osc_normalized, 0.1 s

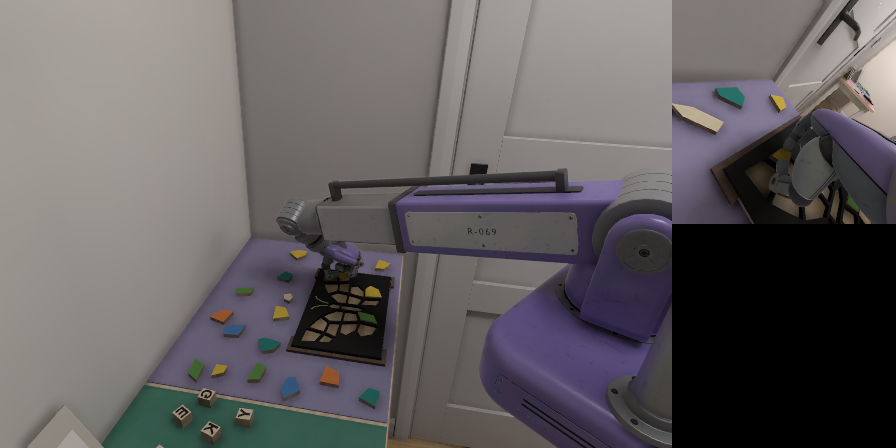R 605 19 15, 1 -6 -100, -47 -88 5, 1, tips 16 31 104, 18 61 104, 7 33 70, -8 29 64, -17 31 56. Base. Camera -56 634 650, 66 -58 -47, -65 -76 2

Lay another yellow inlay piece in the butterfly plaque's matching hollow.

[-0.008, 0.000, 0.009, -0.003, 0.052, -0.021, 1.00, 0.000, 0.000, 0.000, 0.000, 0.000, 0.000, 0.000, 0.000, 0.000, 0.000, 0.000, 0.000, 0.000, 0.000, 0.000, 0.000, 0.000, 0.000]
